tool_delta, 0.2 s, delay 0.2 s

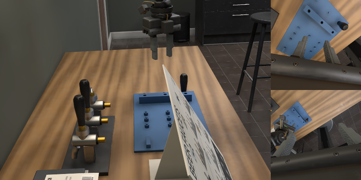R 97 40 1326, 0 100 0, 36 0 93, 110. L 67 363 1110, 0 100 0, 89 0 45, 42. Camera 552, -2 40 92, 100 5 0

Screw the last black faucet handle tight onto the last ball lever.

R500500501500500500500 L526581546500499474500
